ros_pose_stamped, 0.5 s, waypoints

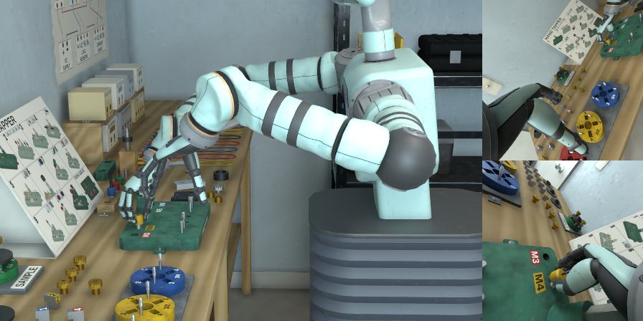R 552 55 50, 3 3 -100, 76 65 5, 15, tips 13 26 104, 20 53 105, 5 54 105. L 402 449 224, 0 0 -100, -94 34 0, 81, tips 13 10 103, 18 -89 104, 3 -90 105. Base. Camera 193 1699 617, 8 -96 -26, -100 -8 -1
right_pose: {position: {x: 0.5522, y: 0.0551, z: 0.0498}, orientation: {x: 0.419, y: 0.908, z: 0.023, w: 0.008}}
right_gripper: {position: 0.0151}
right_thumb: {thumb_x: 0.0128, thumb_y: 0.0255, thumb_z: 0.1044}
right_index: {index_x: 0.0201, index_y: 0.0529, index_z: 0.1054}
right_middle: {middle_x: 0.0047, middle_y: 0.0535, middle_z: 0.1051}
left_pose: {position: {x: 0.4024, y: 0.4491, z: 0.2244}, orientation: {x: -0.574, y: 0.819, z: -0.001, w: 0.001}}
left_gripper: {position: 0.0806}
left_thumb: {thumb_x: 0.0127, thumb_y: 0.0103, thumb_z: 0.1033}
left_index: {index_x: 0.0178, index_y: -0.0890, index_z: 0.1043}
left_middle: {middle_x: 0.0035, middle_y: -0.0895, middle_z: 0.1053}
base: {forward: 0.0000, left: 0.0000, turn_left: 0.000}

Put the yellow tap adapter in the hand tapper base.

right_pose: {position: {x: 0.5524, y: 0.0542, z: 0.0407}, orientation: {x: 0.419, y: 0.908, z: 0.022, w: 0.008}}
right_gripper: {position: 0.0007}
right_thumb: {thumb_x: 0.0136, thumb_y: 0.0346, thumb_z: 0.1018}
right_index: {index_x: 0.0192, index_y: 0.0483, index_z: 0.1042}
right_middle: {middle_x: 0.0046, middle_y: 0.0493, middle_z: 0.1036}
left_pose: {position: {x: 0.4024, y: 0.4491, z: 0.2244}, orientation: {x: -0.577, y: 0.817, z: -0.001, w: 0.002}}
base: {forward: -0.0001, left: 0.0002, turn_left: 0.000}
